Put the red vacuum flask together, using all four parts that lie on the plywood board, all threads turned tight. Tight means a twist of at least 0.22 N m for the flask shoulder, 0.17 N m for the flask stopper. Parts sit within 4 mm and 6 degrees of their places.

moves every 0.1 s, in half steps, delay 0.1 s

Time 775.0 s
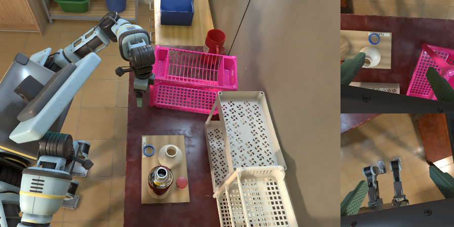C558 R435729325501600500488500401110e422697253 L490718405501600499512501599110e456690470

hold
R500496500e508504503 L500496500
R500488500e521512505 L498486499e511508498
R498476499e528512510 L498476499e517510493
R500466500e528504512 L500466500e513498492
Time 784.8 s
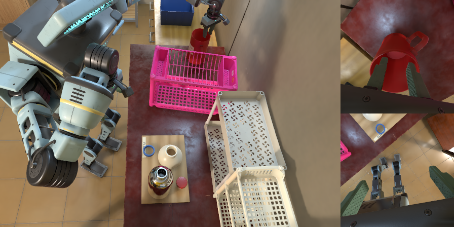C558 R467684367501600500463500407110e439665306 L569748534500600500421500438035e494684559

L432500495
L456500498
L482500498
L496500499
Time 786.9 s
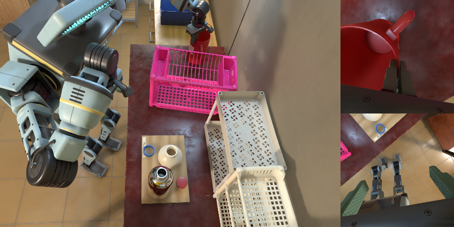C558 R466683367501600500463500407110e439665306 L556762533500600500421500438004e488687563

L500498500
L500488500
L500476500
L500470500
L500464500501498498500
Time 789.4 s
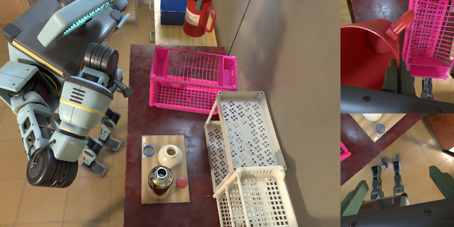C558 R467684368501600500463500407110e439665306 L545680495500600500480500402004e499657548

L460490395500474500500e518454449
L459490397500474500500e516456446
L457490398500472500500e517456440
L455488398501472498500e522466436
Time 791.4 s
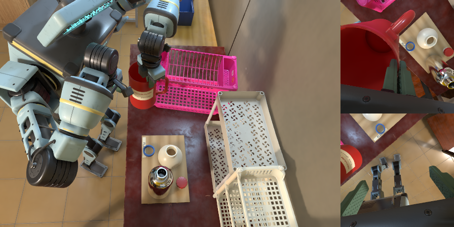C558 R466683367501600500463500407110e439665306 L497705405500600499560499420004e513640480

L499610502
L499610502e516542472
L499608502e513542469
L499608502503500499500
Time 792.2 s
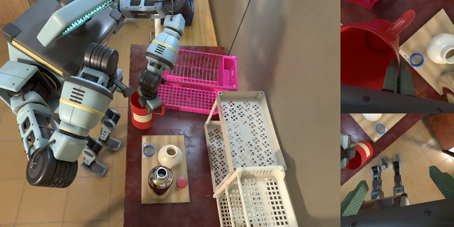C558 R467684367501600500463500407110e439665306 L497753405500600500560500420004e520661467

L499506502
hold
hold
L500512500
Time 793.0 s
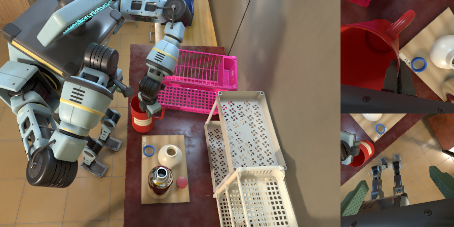C558 R466684367501600500463500407110e439665306 L497760405500600500560500420004e521665466

L500514500
hold
hold
L499504502500500500530
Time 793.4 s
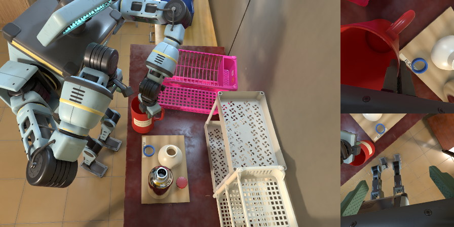C558 R466683368501600500463500407110e439665306 L497762405500600500560500420004e521666465

hold
hold
hold
L500496500
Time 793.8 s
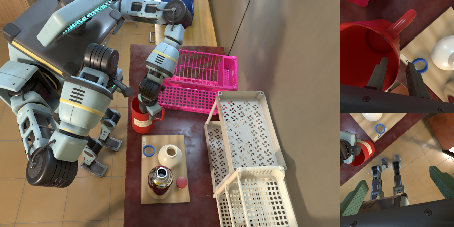C558 R466684367501600500463500407110e439665306 L497762405500600500560500420034e521666465

L500474500
L500448500500500500540
L501420498500500500540e491452520
L500404500500500500540e487442525
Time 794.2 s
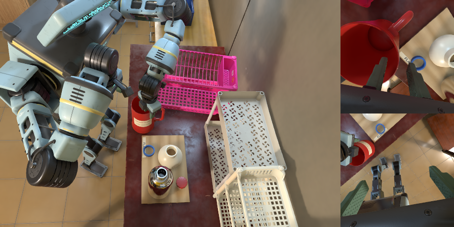C558 R466684367501600500463500407110e439665306 L497752405500600500560500420051e520660468

L500396500500500500536
L500400500
L500418500
L500442500
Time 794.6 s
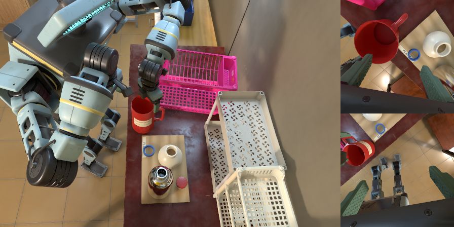C558 R466683368501600500463500407110e439665306 L497731405500600500560500420087e517649474

L501470498
hold
L500500500
hold
hold
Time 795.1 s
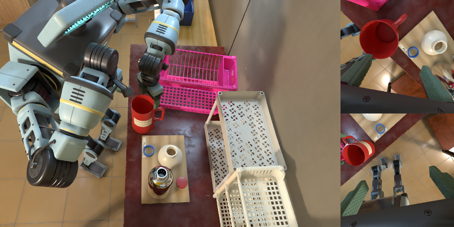C558 R466684367501600500463500407110e439665306 L497727405500600500560500420087e517648475

B500498500
B500494499
B501489499
B501485498
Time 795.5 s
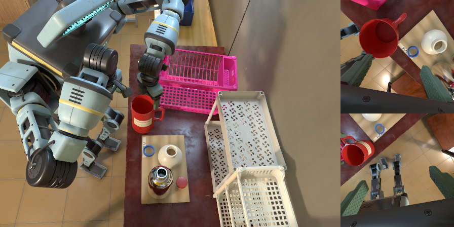C558 R466683366501600500463500407110e438665303 L496727403500600500560500420087e516648473

B501481498
B502478498
B502475497
B502472497
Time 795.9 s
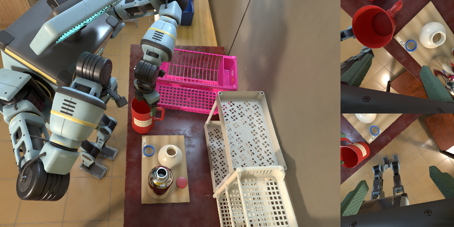C558 R463683358501600500462500407110e436665297 L494727395500600500559500420087e514648466

B502469497
B502466496
B502464496
B502463496
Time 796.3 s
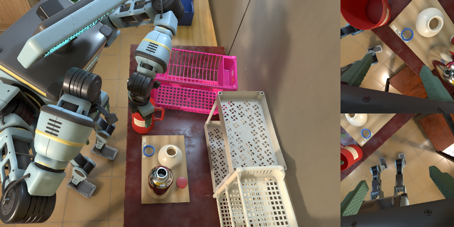C558 R457683342501600500461500408110e428665280 L488727378500600500558500419087e509648448

B503463496
B503462495
B502462495
B502463496
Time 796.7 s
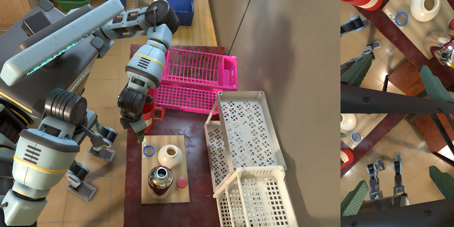C558 R451683327501600500460500408110e423665268 L483727363500600500557500418087e505648435

B502464496
B503465496
B503467496
B502470497
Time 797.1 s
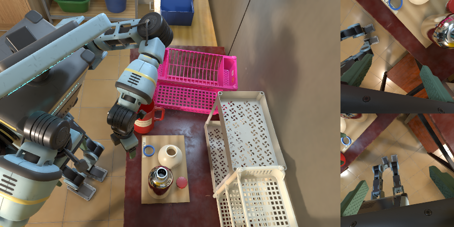C558 R445683312501600500459500409110e416665253 L477727347500600500556500417087e500648419

B501473497
B501476497
B502479498
B502482498
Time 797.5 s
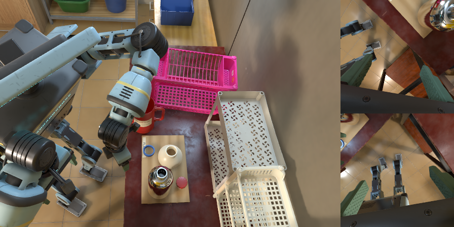C558 R440683300501600500458500409110e410665241 L472727336500600500556500417087e496648406

B501487499
B500491499
hold
hold
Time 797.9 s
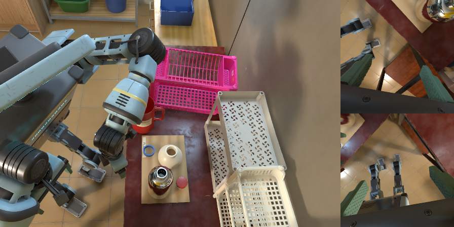C558 R438683295501600500457500410110e407665235 L470727331500600500555500417087e494648400

hold
hold
hold
hold
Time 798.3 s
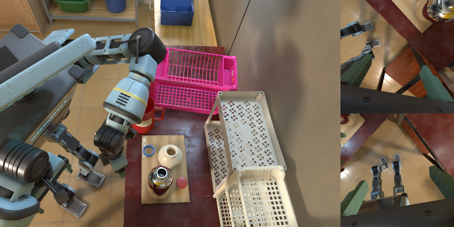C558 R438683295501600500457500410110e407665235 L471727331500600500555500417087e494648400

L523504500500506500500
L553510499500512500500
L578516500500516500500
L592520498500518500500
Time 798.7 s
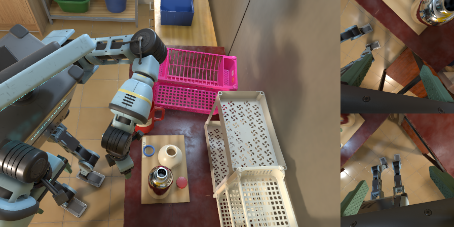C558 R438683295501600500457500410110e407665235 L478728331500600500550500414087e496650401

L599522496500522500500
L602520497500522500500
L602520497500522500500
L596520497500522500500
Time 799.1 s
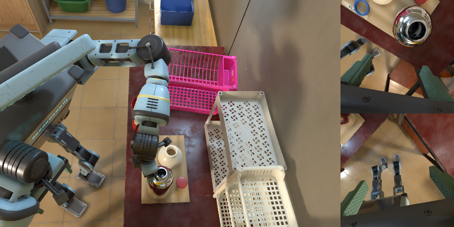C558 R438683295501600500457500410110e407665235 L503733330499600500534500406087e501660405

L577516497500520500500
L556510498499514497500
L528504499499508497500
hold
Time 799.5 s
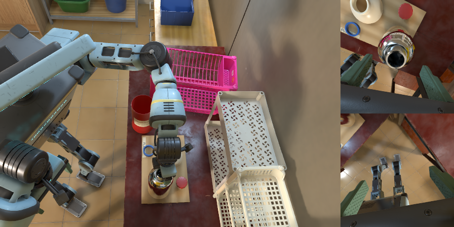C558 R438683295501600500457500410110e407665235 L515736330500600500524500403087e502665404

hold
hold
L492518497
L485536499
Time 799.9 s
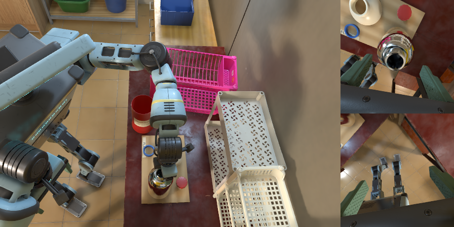C558 R438683295501600500457500410110e407665235 L515737330500600500524500403087e502666404

L485546501e502512494
L490546499
L494540500
L497530501
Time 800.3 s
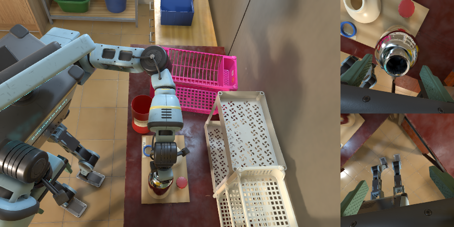C558 R438684295501600500457500410110e407665235 L512747330500600500524500403087e503669403

L500516500
hold
hold
L500500500500500500460
L500500500500500500460
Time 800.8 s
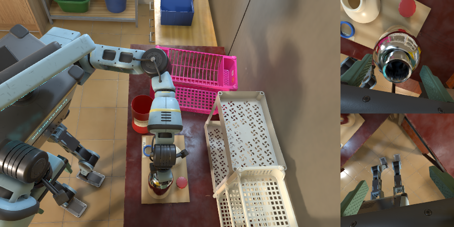C558 R438683295501600500457500410110e407665235 L512749330500600500524500403087e503670402

L500500500500500500460
L500498500500500500460
L500498500500500500460
L500500500500500500490
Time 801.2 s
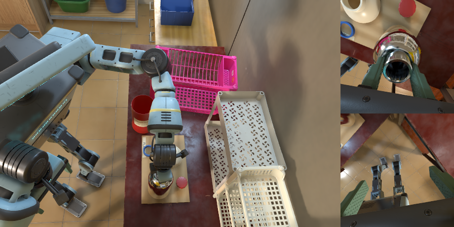C558 R438683295501600500457500410110e407665235 L512749330500600500524500403044e503670402

L500498500500500500490
L500488500500500500490
L500474500
L499452504
L496434511
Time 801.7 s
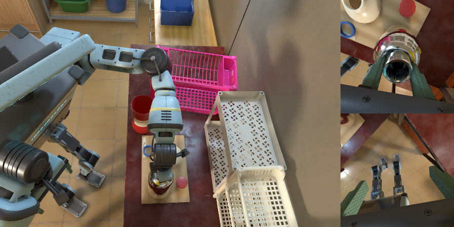C558 R438683295501600500457500410110e407665235 L512745330500600500524500403044e502667403

L494416530
L487408549
L481412567
L479422579
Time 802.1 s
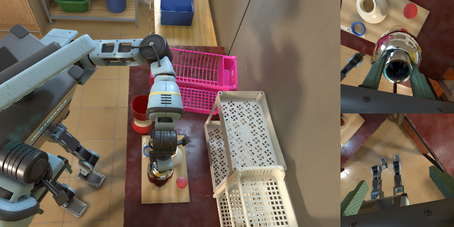C558 R438683295501600500457500410110e407665235 L511730336500600500523500403044e502660411

L477432590e485462592
L474438593e479466597
L473444596e477478598
L472448598e474488601
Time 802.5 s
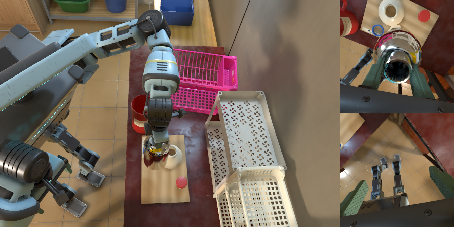C558 R438684295501600500457500409110e407665235 L506715354500600500523500403044e498652431

L472450600e468494599
L472450600e469514601
L472454600e470530598
L474454601e463530593
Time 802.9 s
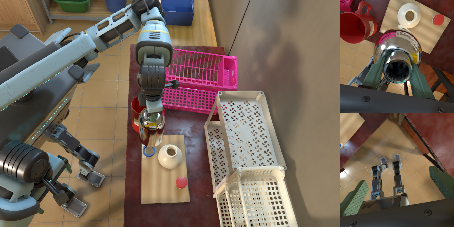C558 R438684295501600500457500409110e407665235 L499704376501600500523500403044e492651453

L473456603e458534589
L472462605501500503500e458546585
L472474607e452552585
L474490601e452560577
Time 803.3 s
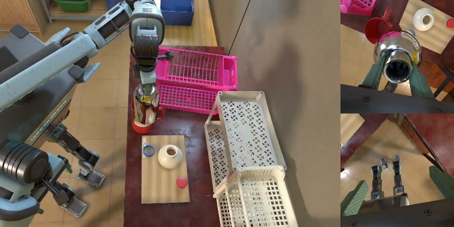C558 R438684295501600500457500410110e407665235 L493695398500600500523500403044e483659472

L479512573e463558559
L487532542
L496526518
hold
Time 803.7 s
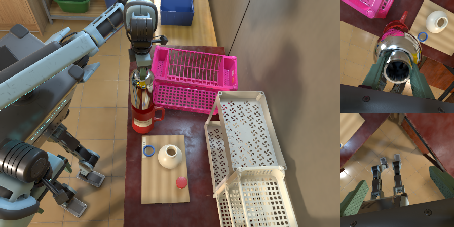C558 R438683295501600500457500410110e407665235 L488698415500600500524500403044e474671485

hold
hold
L501518503
L505542504
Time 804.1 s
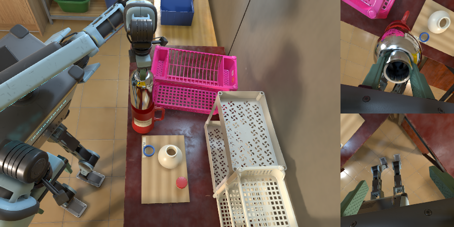C558 R438683295501600500457500410110e407665235 L489700415500600500523500403044e474672486

L505566504
L501582503
L497592501
L497594501
